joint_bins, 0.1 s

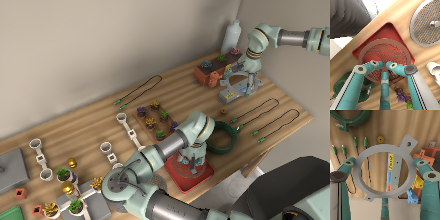R joints 107 20 -123 66 -89 87 -148, 618 -178 156, 0 0 -100, 94 -35 0, 136, tips 0 -78 147, 65 38 147, -64 37 147. L joints 75 45 -81 125 -138 116 131, 400 191 85, 0 0 -100, -3 100 0, 8, tips 0 11 146, 10 -6 146, -11 -7 146. Torso joints 367. Base. Camera 94 461 918, 54 -27 -80, -41 -91 3

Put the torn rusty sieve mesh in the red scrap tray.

128 128 128 128 128 128 128 218 128 128 128 128 128 128 128 128 128 126 128 128 127 127 127 128 0 128 128 128 128 128 128 128 128 128 128 128 128 128
